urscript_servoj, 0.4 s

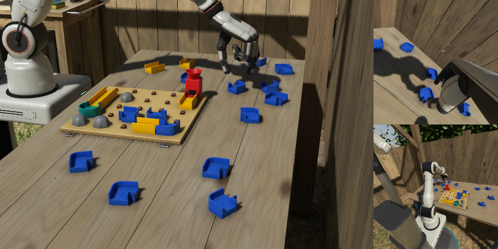R joints -11 21 97 -10 29 -3, 725 150 77, 0 0 -100, 99 16 0, 30, tips 21 31 176, 21 102 178, 9 62 105, -14 57 94, -31 56 84. Torso joints 388. Base. Camera 971 -1283 545, -26 87 -42, 96 28 -1
servoj([-0.1964, 0.3692, 1.6855, -0.1814, 0.5073, -0.0513])
rq_move(199)
set_thumb([0.021, 0.031, 0.176])
set_index([0.021, 0.102, 0.178])
set_middle([0.009, 0.062, 0.105])
set_ring([-0.014, 0.057, 0.094])
set_little([-0.031, 0.056, 0.084])
set_torso([0.388])
set_base([0.000, 0.000, 0.0000])

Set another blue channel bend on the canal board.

servoj([-0.2066, 0.3693, 1.7157, -0.1862, 0.4656, -0.0221])
set_thumb([0.022, 0.031, 0.176])
set_ring([-0.014, 0.057, 0.093])
set_little([-0.030, 0.055, 0.085])
set_base([0.000, 0.000, 0.0001])
